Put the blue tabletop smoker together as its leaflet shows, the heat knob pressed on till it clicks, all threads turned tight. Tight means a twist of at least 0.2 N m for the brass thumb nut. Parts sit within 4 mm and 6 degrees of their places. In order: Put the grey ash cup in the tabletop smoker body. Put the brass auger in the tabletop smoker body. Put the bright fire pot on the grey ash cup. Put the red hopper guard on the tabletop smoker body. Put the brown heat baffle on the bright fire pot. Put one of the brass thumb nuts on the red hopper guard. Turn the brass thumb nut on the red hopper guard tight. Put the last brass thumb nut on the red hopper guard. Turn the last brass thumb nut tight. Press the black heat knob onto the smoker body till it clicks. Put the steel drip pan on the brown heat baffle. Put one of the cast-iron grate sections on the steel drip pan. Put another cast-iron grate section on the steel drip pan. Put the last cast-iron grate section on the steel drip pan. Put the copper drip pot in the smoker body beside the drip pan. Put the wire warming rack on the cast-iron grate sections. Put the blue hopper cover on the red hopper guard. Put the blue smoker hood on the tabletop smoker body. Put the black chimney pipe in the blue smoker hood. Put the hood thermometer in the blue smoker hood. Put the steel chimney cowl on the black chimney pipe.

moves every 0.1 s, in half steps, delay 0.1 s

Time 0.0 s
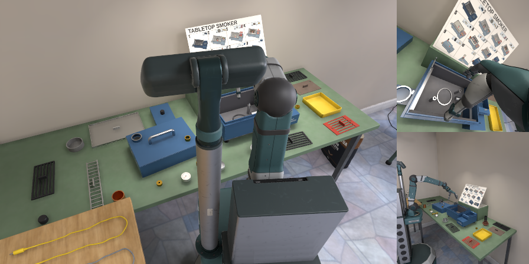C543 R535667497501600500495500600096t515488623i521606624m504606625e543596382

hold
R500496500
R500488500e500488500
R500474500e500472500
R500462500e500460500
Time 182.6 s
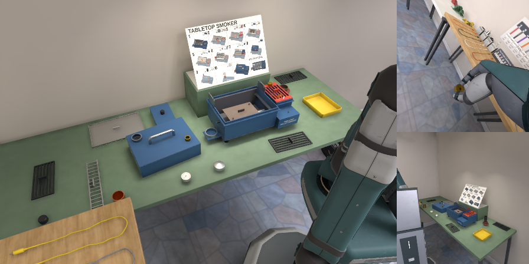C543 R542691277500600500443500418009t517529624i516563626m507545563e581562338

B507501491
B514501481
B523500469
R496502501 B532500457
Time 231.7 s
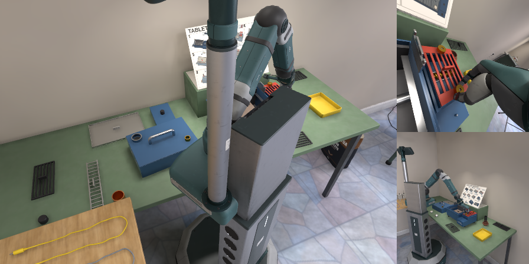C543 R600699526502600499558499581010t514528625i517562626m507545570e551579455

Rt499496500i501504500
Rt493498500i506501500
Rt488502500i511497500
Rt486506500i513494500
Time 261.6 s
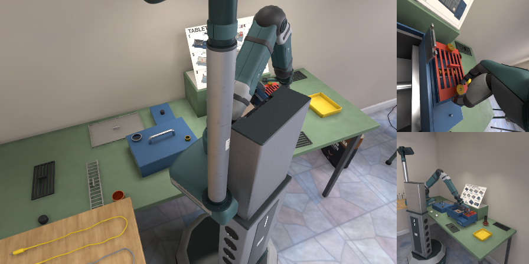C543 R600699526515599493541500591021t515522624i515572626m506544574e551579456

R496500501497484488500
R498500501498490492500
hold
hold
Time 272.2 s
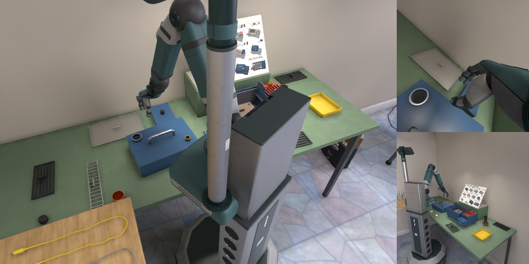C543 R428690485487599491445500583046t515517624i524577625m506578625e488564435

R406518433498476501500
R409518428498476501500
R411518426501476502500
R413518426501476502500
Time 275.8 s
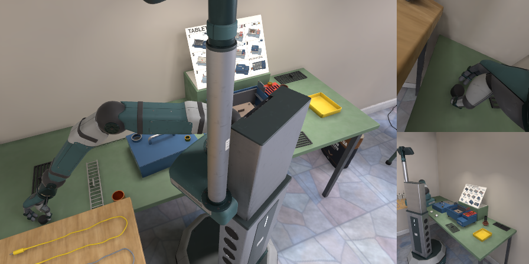C543 R338732376498598483400499508046t515517624i524578625m506578625e433622396

R500502500
hold
hold
R500500500500500500500t500505500i500495500m500496500
hold
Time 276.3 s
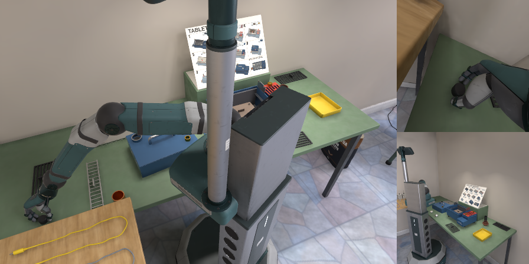C543 R338733376498598483400499508046t515517624i524578625m506578625e433623396

Ri500495500m500496500
Rt500504500i500495500m500496500
Rt500504500i500495500m500496500
Ri500495500m500496500
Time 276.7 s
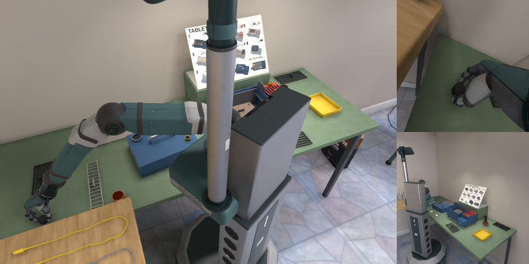C543 R338733376498598483400499508036t516522624i524572625m506573625e433623396

Rt499504500i500495500m500496500
Rt499499500i500499500m500496500
Rt500499500i500501500m500496501
Rt501508499i499496499m500498500
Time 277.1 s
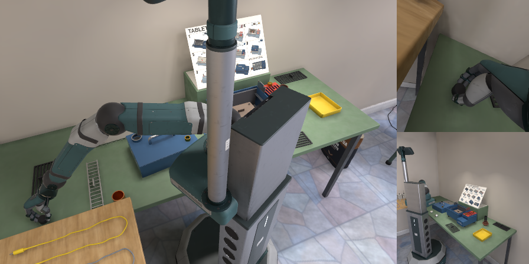C543 R338733376498598483400499508030t515523625i524568626m506569625e433623396

Rt502522494i499489497m500493497
Rt502525493i499488497m500492496
R501496502t502525492i498487496m500490495
R503474505t502525492i498486496m500488495
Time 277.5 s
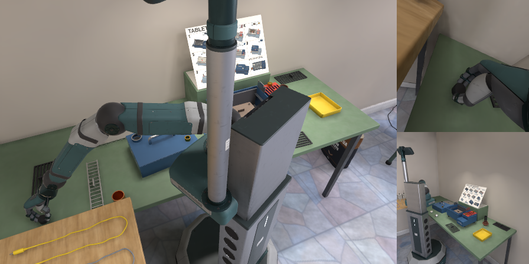C543 R338733376498598483400499508026t515526624i524567625m506568625e433622396

R506450515500502500500t503526491
R519438541500506500500i498485496
R529442565500510500500t503527490m499488495
R540456583500514500500t503529490i497484495m499486495
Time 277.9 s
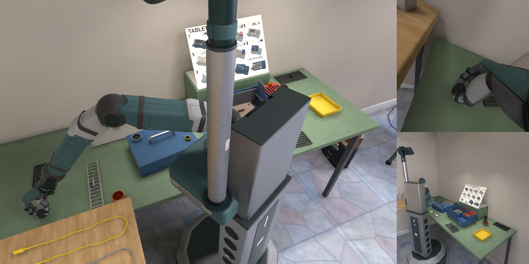C543 R340724380497598483401499510026t515526624i525567625m506568625e435614398

R547472593499516498500t504532488i497482494m499485494
R552478596499516498500t504534486i496481493m500483493
R556480597499516498500m500484493
R560480596501516498500
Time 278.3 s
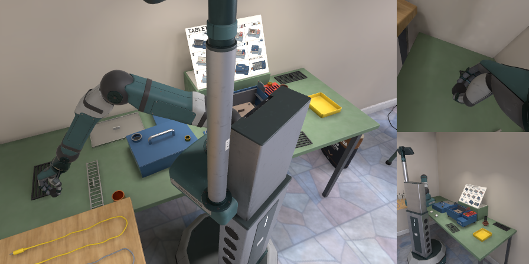C543 R349717399495598483402499521025t515527624i525566625m506567625e440600406

R561480594502516499500
R563480593500518500500
R565480591499518498500
R567480590499518498500
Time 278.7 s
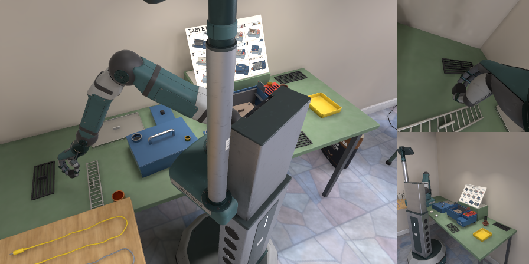C543 R362712419493598483406499534025t515527624i523566625m506567625e446591415

R570482587499518498500
R572482587500518500500
R576480586502520499500
R577480583499520498500
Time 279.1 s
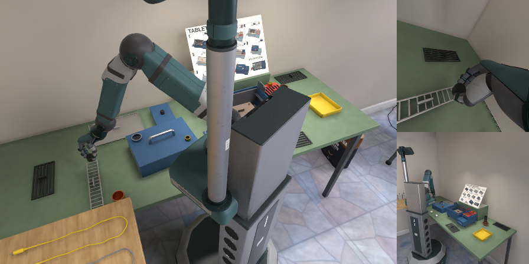C543 R377708437491598484411499547025t515527624i523566625m506567625e454583423

R579480581499520498500
R582480578499522498500
R584482577499522498500
R586480575502522499500
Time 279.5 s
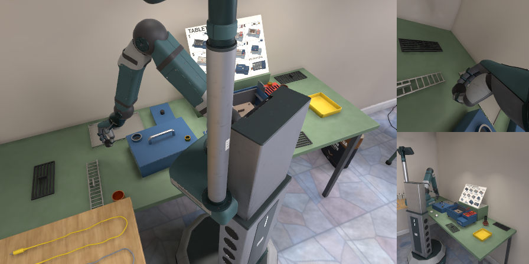C543 R393704454489598486420500560025t515527624i523566625m506567625e464576430

R587480573502522499500
R591480572499524498500
R590480570499526498500
R592480567500526500500
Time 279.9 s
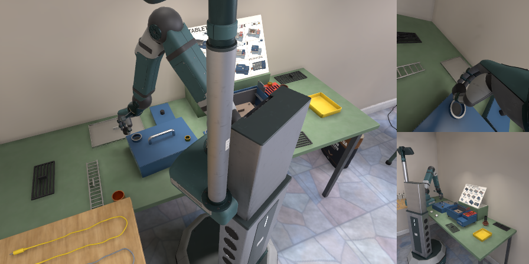C543 R412699469487598488431500573025t515527624i523566625m506567625e475570435

R595480564502526499500
R599480561501526498500
R598480559499526498500
R591482555499526498500
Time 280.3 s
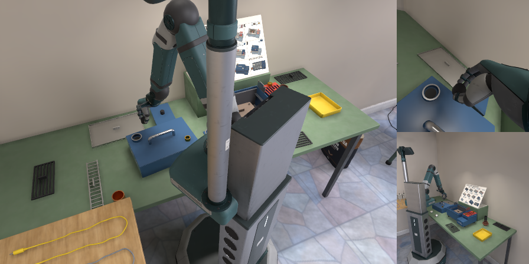C543 R431695482484598491447500585025t515527624i523566625m506567625e486565437

R580486547500522500500
R551492528502514499500
R520496513
R506500507499500498500
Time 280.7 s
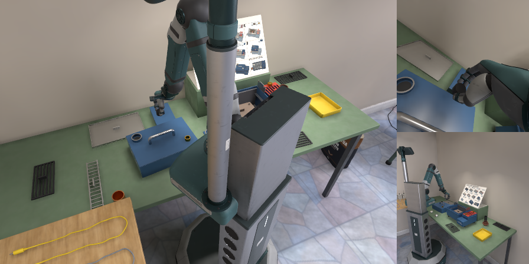C543 R446692490483598493460500592025t515527624i523566625m506567625e494563437

hold
hold
hold
hold
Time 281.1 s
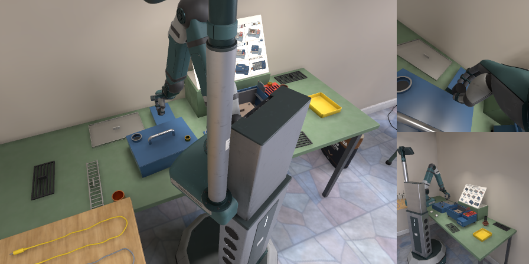C543 R447692491484598493461500592025t515527624i523566625m506567625e494563437

R531492515500510500500
R566486530500520500500
R588482537500524500500
R597482539500528500500
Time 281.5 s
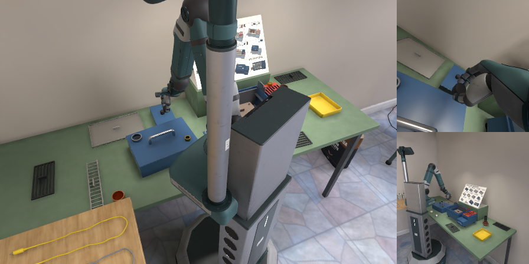C543 R456690495483598495469500595025t515527624i523566625m506567625e497562436

R602480542500530500500
R608480540499530498500
R609480538501530498500
R610480534501530498500
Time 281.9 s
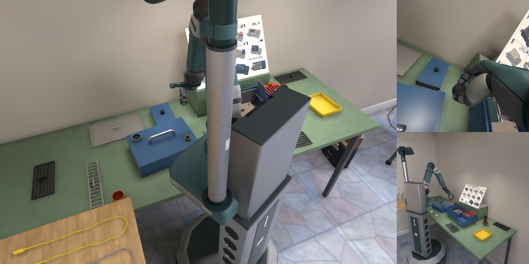C543 R476686504482598498491500600025t515527624i523566625m506567625e506559434

R611482531499530498500
R613486529499530498500
R614492526501530498500
R616498524501530498500
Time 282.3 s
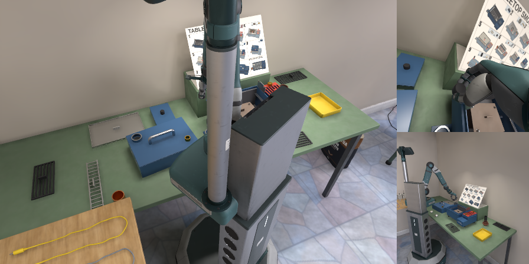C543 R498682510482598502513500599025t515527624i523566625m506567625e512558431

R617504521499530498500
R616510517499530498500t503534486i498481493
R618512515501530498500
R617514511501528498500
